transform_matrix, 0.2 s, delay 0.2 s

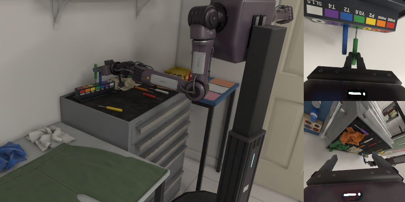R 404 -190 1158, 35 66 -67, -88 47 0, 110. L 577 418 1110, 93 27 -24, -27 96 0, 13. Base. Camera -652 1168 1545, 67 -64 -39, -67 -74 7
right matrix: -0.317 -0.881 0.352 0.404 -0.588 0.474 0.656 -0.190 -0.744 0.001 -0.668 1.158; gripper: 0.110
left matrix: -0.228 -0.274 0.934 0.577 -0.064 0.962 0.266 0.418 -0.972 0.001 -0.237 1.110; gripper: 0.013
base: 0.000 0.000 0.000

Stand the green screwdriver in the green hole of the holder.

left matrix: -0.229 -0.274 0.934 0.577 -0.064 0.962 0.266 0.418 -0.971 0.001 -0.237 1.100; gripper: 0.000
